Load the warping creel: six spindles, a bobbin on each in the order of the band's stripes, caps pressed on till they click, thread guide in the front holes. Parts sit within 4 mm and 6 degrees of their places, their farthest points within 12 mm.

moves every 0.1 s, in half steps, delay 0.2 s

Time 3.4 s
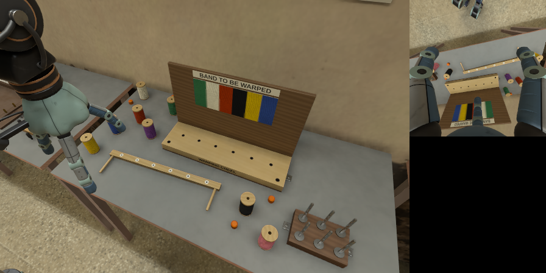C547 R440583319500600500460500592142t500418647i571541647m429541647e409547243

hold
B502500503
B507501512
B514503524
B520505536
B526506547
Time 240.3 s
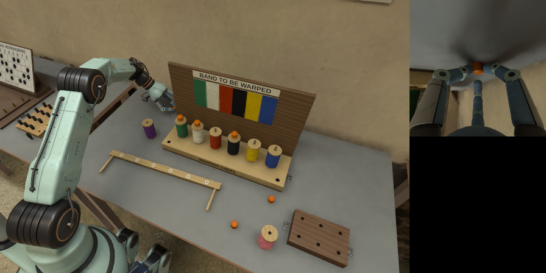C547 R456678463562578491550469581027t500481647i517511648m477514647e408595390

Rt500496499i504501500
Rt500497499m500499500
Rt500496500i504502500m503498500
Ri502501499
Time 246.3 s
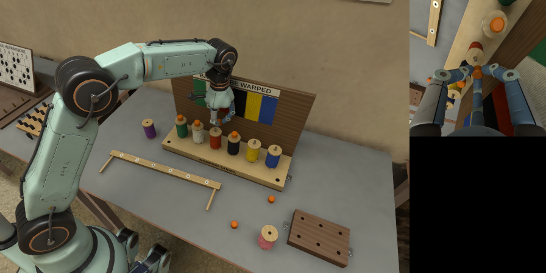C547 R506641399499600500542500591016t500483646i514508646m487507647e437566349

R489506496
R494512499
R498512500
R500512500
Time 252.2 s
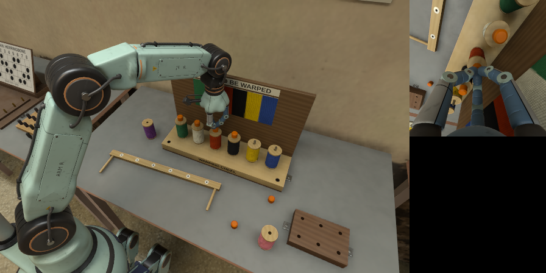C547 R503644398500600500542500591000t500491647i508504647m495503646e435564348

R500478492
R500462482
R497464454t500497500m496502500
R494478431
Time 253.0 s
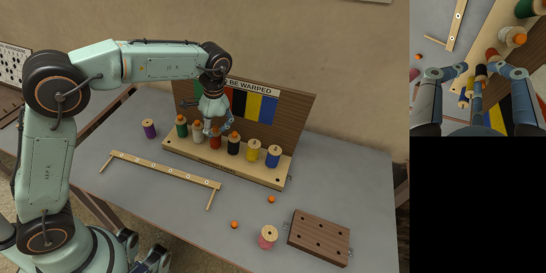C547 R502637382500600500542500591041t500472647i524514647m475514646e429558340

hold
hold
B500498500
B500492500
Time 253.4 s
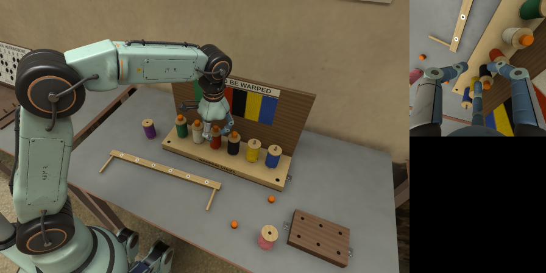C547 R502637381500600500542500591041t500472647i524514647m475514646e428557339

B500484500
B499477500
B499471500
B499470501
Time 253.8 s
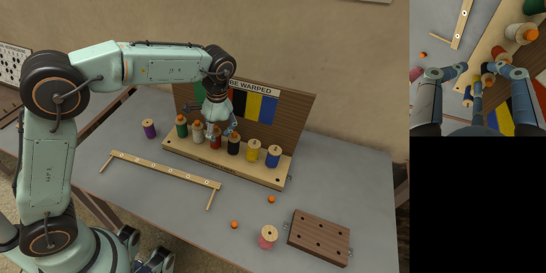C547 R508637378500600500542500591041t500472647i524514647m475514646e434557337

B499471501
B499473500
B500479500
B500487500
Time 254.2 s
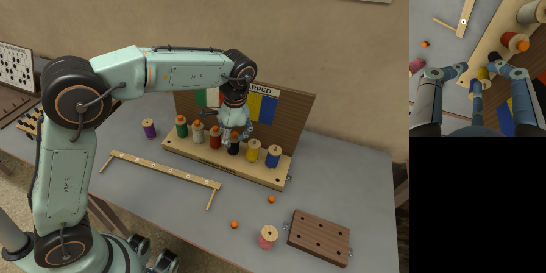C547 R519637373500600500541500591041t500472647i524514647m475514646e445557331

hold
hold
hold
hold
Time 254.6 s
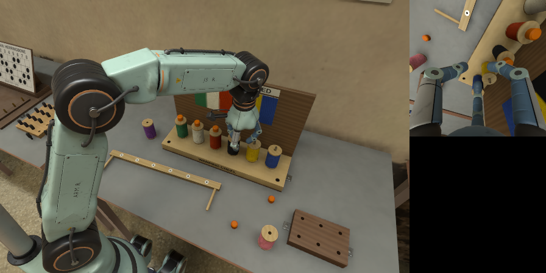C547 R521637371500600500541500591041t500472647i524514647m475514646e448557330

hold
hold
R499502496
R499512475
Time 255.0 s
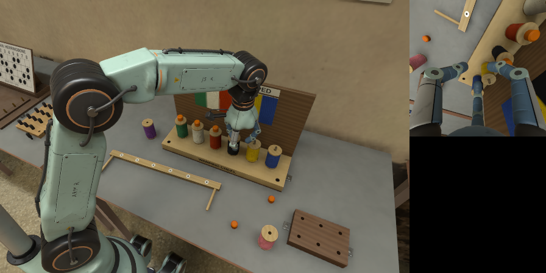C547 R521637371500600500541500591041t500472647i524514647m475514646e448557330

R496524450
R494540429
R492552417
R491556413
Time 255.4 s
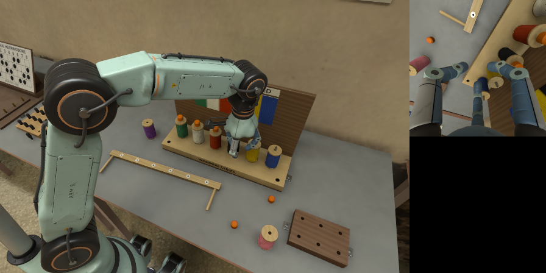C547 R521642362500600500541500591041t500472647i524514647m475514646e446556327

R492558411
R489556412
R489556412
R491554413
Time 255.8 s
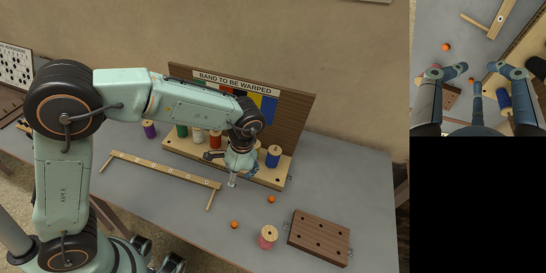C547 R519655343500600500541500591041t500472647i524514647m475514646e444554322

R493552415
R494546429
R496534448
R498520471
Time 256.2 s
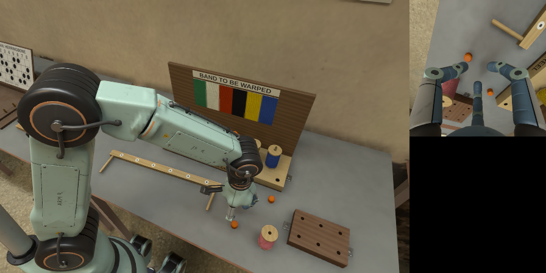C547 R517666325500600500541500591041t500472647i524514647m475514646e447554319

hold
hold
hold
hold
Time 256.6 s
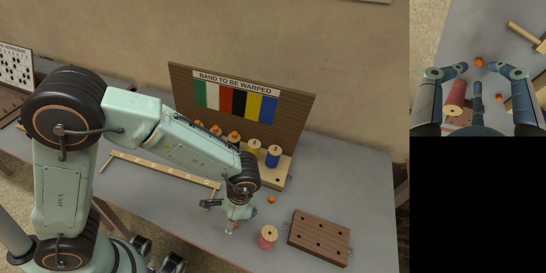C547 R517668321500600500541500591041t500472647i524514647m475514646e448554318

R500520502t500504500i497498500m503498500
R499540504t500506498i492496497m507496497
R500548502t500503500i497499500m503498500
R500542500500500498500t500506498i492495497m508496497
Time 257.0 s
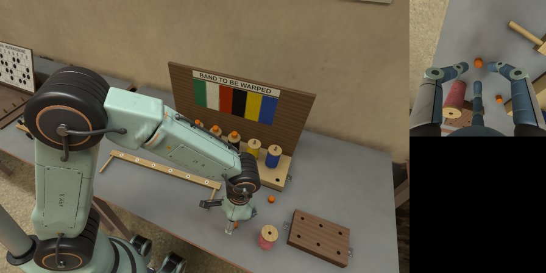C547 R517673322500600500541500591035t500475646i522512646m478513646e450555319

R500530500t500498501i502501501m498501501
R500520500t500499501m498501501
hold
R500502500
